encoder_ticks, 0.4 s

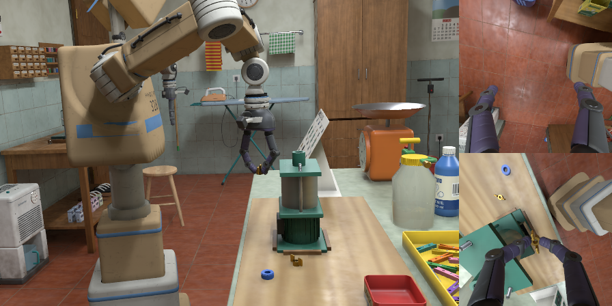R joints 123 39 -120 119 -71 17 30, 348 -277 213, 0 0 -100, -73 68 0, 11, tips 0 -14 146, 0 13 146. L joints -40 138 -81 78 49 42 -134, 166 714 232, 0 0 -100, 0 -100 0, 126, tips 0 75 146, 0 -74 147. Torso joints 538. Base. Camera 117 -1365 470, 14 97 -19, 99 -15 -5
3450,2491,685,3404,1243,2245,2386,11,0,-14,146,0,13,146,1594,3615,1131,2941,2606,2528,525,126,0,75,146,0,-74,147,538,0,0,2048

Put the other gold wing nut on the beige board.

3307,2517,650,3427,1298,2082,2496,0,0,-6,142,0,1,141,1594,3615,1132,2940,2606,2528,526,126,0,75,146,0,-74,147,538,0,0,2048
